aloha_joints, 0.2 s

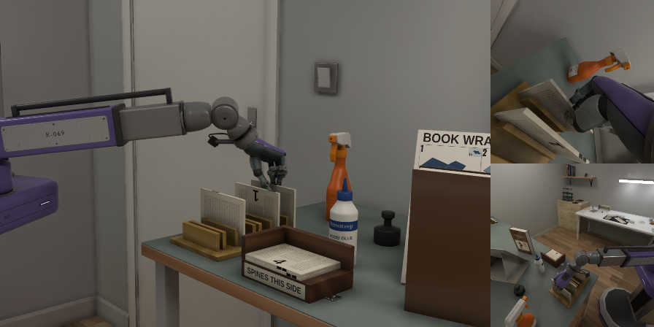R joints -19 97 127 13 -58 -52, 724 264 115, 30 -17 -94, 49 87 0, 3, tips 15 40 121, 23 59 122, 7 57 123, -8 31 77, -18 32 69. Torso joints 655. Base. Camera 1195 -1304 487, -32 93 -19, 94 33 1
[-0.325, 1.695, 0.127, 0.235, -1.009, -0.905, 0.03, 0.015, 0.040, 0.121, 0.023, 0.059, 0.122, 0.007, 0.057, 0.123, -0.008, 0.031, 0.077, -0.018, 0.032, 0.069, 0.655, 0.000, 0.000, 0.000]

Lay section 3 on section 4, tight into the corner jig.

[-0.326, 1.698, 0.127, 0.235, -1.012, -0.903, 0.00, 0.018, 0.065, 0.109, 0.021, 0.050, 0.120, 0.005, 0.042, 0.116, -0.008, 0.031, 0.074, -0.016, 0.031, 0.065, 0.655, 0.000, 0.000, 0.000]
